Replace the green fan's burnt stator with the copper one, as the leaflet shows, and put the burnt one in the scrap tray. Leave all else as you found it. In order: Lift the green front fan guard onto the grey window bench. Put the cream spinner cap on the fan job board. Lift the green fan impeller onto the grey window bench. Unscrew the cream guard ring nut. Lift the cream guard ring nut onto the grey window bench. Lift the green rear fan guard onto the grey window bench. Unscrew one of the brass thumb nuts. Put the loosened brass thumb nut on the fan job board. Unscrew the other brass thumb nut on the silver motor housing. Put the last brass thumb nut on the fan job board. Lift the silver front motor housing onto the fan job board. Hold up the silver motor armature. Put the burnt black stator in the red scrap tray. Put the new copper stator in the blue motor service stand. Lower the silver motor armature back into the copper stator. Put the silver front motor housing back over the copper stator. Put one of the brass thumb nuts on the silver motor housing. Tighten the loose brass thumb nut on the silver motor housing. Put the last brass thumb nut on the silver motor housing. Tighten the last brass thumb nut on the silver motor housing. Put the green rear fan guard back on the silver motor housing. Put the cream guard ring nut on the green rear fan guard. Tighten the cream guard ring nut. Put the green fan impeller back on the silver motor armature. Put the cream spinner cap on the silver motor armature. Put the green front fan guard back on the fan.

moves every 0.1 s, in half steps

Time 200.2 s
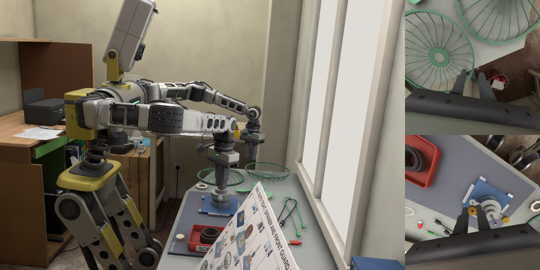C514 R520616534500600500441500581019e478547477 L562628654500600500428500570028e495554672

hold
hold
hold
R500516500
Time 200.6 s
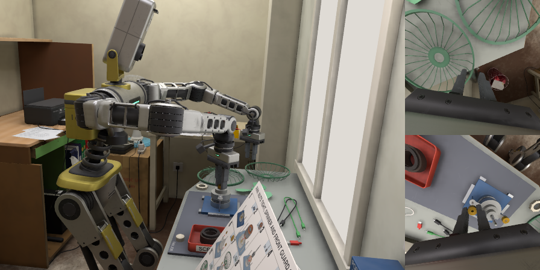C514 R520616534500600500441500580019e478547477 L562628654500600500428500570028e495554672

R499532498
R497536500
R500528500
R500522500
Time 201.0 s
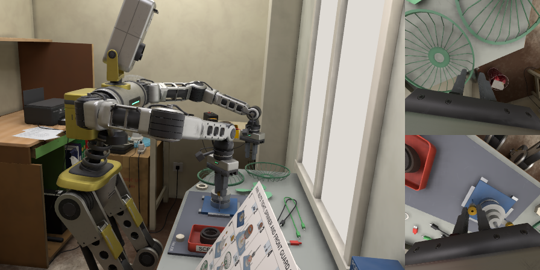C514 R520623533500600500441500581019e479551477 L562628654500600500428500570028e495554672

R500518500
R500512500
hold
hold
R499502498500516500500
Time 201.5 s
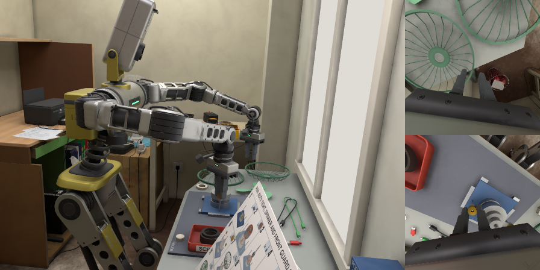C514 R520625534500600500441500580019e479552477 L562628654500600500428500570028e495554672

R500502500500536500500
R500502500500568500500
R500502500500598500500
R500502500500614500500e500498500
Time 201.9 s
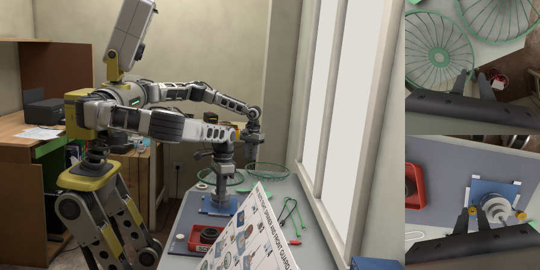C514 R520625534500600500484500599019e479552477 L562628654500600500428500570028e495554672

R500502500500616500500
R500502500500616500500
R500502500500616500500
R503502500500616500500e503496503 Le501500502
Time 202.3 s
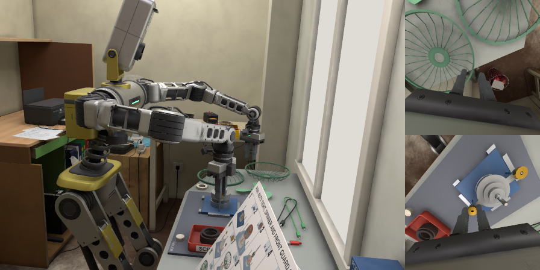C514 R520625533500600500564500577019e479552477 L562628654500600500428500570028e495553672

R503502500500616500500
R503502500500616500500
R503502500500616500500
R503502500500616500500
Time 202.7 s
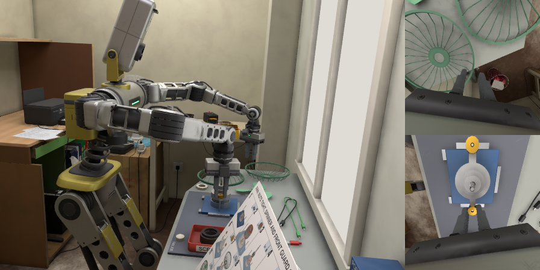C514 R520625533500600500600500502019e479552477 L562628654500600500428500570028e495553672

R502502499500616500500e499496498
R503502497499616498500
R503502497499616498500
R503502497500616500500
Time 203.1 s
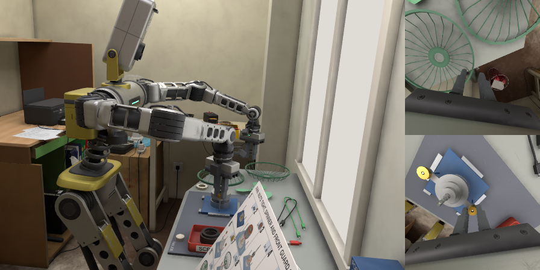C514 R520625533500600500567500426019e479551477 L562628654500600500428500570028e495553672

R503502497500616500500
R503502497499616498500e499498498
R503504497499616498500
R502504496499616498500
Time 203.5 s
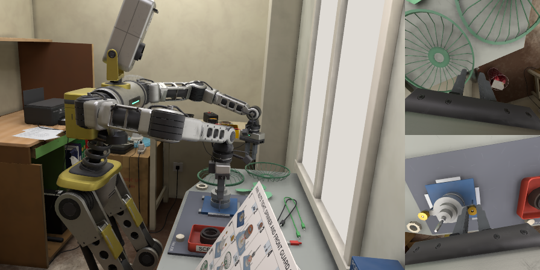C514 R520625534500600500489500401019e479551477 L562628654500600500428500570028e495553672

R502504496500616500500e500498500
R500504497500616500500
R500504497498616501500
R500504497498616501500
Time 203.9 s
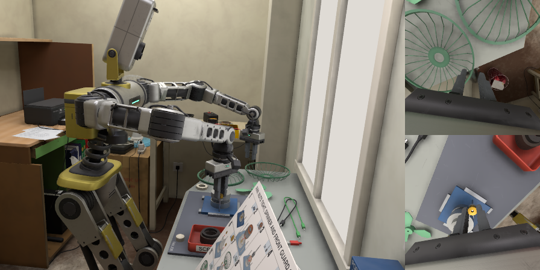C514 R520625534500600501418500443019e479551477 L562628654500600500428500570028e495553672

R500502497498616501500e501494502 Le501500502
R500498497500616500500
R500494497498608501500
R499492498498568501500
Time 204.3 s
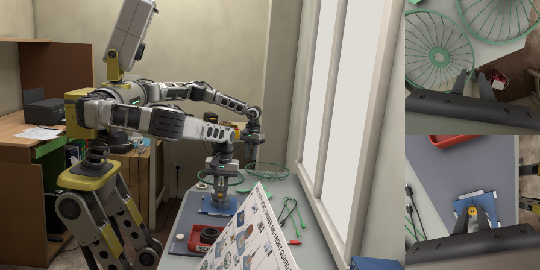C514 R520625534500600500403500523019e479550477 L562628654500600500428500570028e495553672

R499492498500526500500
hold
hold
R500496497500484500510
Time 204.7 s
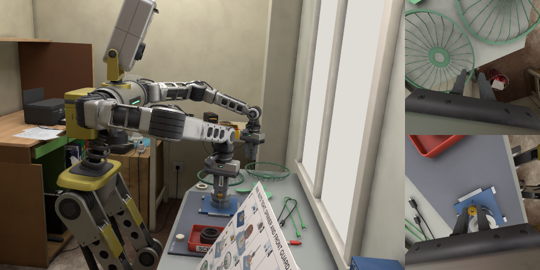C514 R520625534500600500406500534019e479551477 L562628654500600500428500570028e495553672

R500500497500462500500
R502500499500426500500
R501502502500396500500
R500500500500382500500
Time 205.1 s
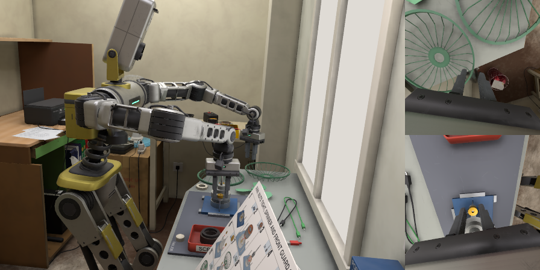C514 R520625533500600500401500485029e479551477 L562628654500600500428500570028e495553672

R500500500499380498500e500498500
R500500500499380498500
R500500500500378500500
R500500500500378500500
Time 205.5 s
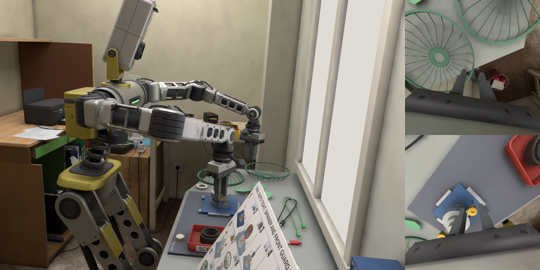C514 R520625533500600500450500414029e479551477 L562628654500600500428500570028e495553672

R500500500500380500500
R500500500500380500500e501496502 Le501500502
R500500500500380500500
R500500500500380500500
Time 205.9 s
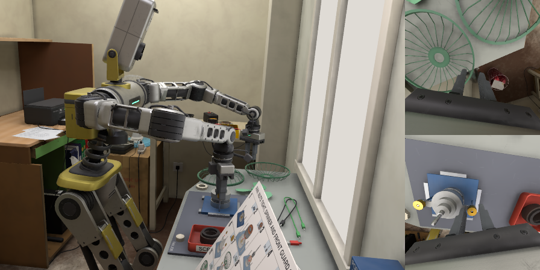C514 R520625533500600500535500406029e479551477 L562628654500600500428500570028e495553672

R500500500500378500500
R500500500500378500500
R500500500500380500500
R500500500500380500500e501496502 Le501500502
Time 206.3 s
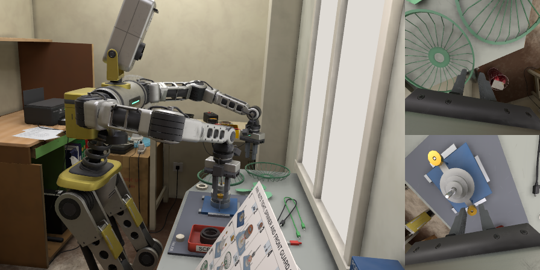C514 R520625533500600500595500469029e479552477 L562628654500600500428500570028e495553672

R500500500500380500500
R500500500500378500500
R500500500500378500500
R500500500500380500500
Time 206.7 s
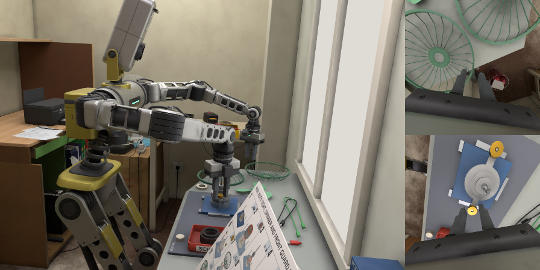C514 R520625533500600500584500555029e479552477 L562628654500600500428500570028e495553672

R500500500500380500500
R500500500500380500500e500498500
R500500500500378500500 Le497506500
R500500500500378500500
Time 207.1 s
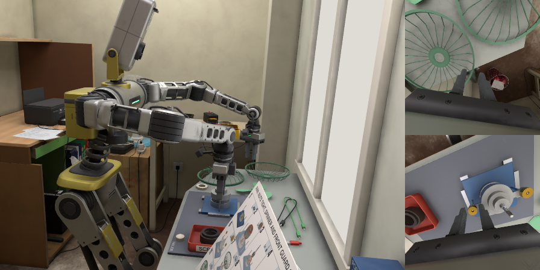C514 R520625533500600500510500600029e479552477 L562628654500600500428500570028e495553672

R500500500498388501500e500498500
R500498500500430500500
R500502500500474500500
R500502500
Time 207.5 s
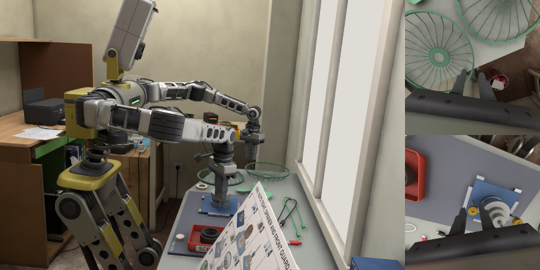C514 R520625533500600500457500590029e479552477 L562628654500600500428500570028e495553672

hold
R500498500500502500485
R500498500500516500500
R502498499500536500500
